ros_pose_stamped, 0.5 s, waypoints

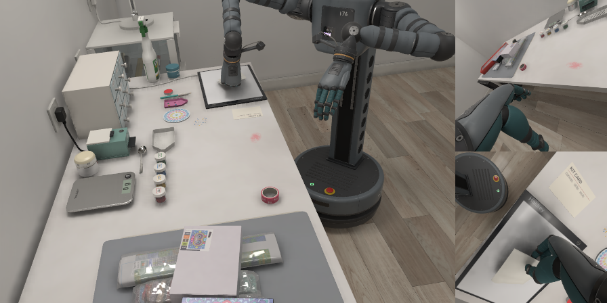R 362 -310 788, -54 -65 -53, 40 35 -84, 0, tips 15 42 123, 16 56 125, 7 45 63, -10 43 56, -22 42 51. L 478 150 848, 0 0 -100, -100 0 0, 96, tips 15 12 123, 21 -106 124, 4 -106 125, -13 -107 122, -28 -104 102. Camera 1471 609 1459, -61 -54 -58, -61 78 -9
right_pose: {position: {x: 0.3622, y: -0.3098, z: 0.7876}, orientation: {x: -0.332, y: -0.810, z: 0.462, w: 0.144}}
right_gripper: {position: 0.0000}
right_thumb: {thumb_x: 0.0148, thumb_y: 0.0420, thumb_z: 0.1230}
right_index: {index_x: 0.0164, index_y: 0.0564, index_z: 0.1252}
right_middle: {middle_x: 0.0067, middle_y: 0.0450, middle_z: 0.0633}
right_ring: {ring_x: -0.0104, ring_y: 0.0426, ring_z: 0.0562}
right_little: {little_x: -0.0220, little_y: 0.0420, little_z: 0.0510}
left_pose: {position: {x: 0.4784, y: 0.1500, z: 0.8484}, orientation: {x: 0.708, y: -0.707, z: -0.001, w: 0.001}}
left_gripper: {position: 0.0960}
left_thumb: {thumb_x: 0.0151, thumb_y: 0.0120, thumb_z: 0.1231}
left_index: {index_x: 0.0211, index_y: -0.1057, index_z: 0.1242}
left_middle: {middle_x: 0.0040, middle_y: -0.1062, middle_z: 0.1253}
left_ring: {ring_x: -0.0125, ring_y: -0.1069, ring_z: 0.1215}
left_little: {little_x: -0.0281, little_y: -0.1044, little_z: 0.1022}

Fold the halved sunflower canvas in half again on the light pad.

right_pose: {position: {x: 0.3576, y: -0.3151, z: 0.7821}, orientation: {x: -0.372, y: -0.871, z: 0.311, w: 0.071}}
right_gripper: {position: 0.0093}
right_thumb: {thumb_x: 0.0151, thumb_y: 0.0279, thumb_z: 0.1244}
right_index: {index_x: 0.0152, index_y: 0.0639, index_z: 0.1253}
right_middle: {middle_x: 0.0067, middle_y: 0.0442, middle_z: 0.0703}
right_ring: {ring_x: -0.0102, ring_y: 0.0410, ring_z: 0.0642}
right_little: {little_x: -0.0211, little_y: 0.0392, little_z: 0.0590}
left_pose: {position: {x: 0.4782, y: 0.1497, z: 0.8491}, orientation: {x: 0.708, y: -0.707, z: 0.000, w: 0.000}}
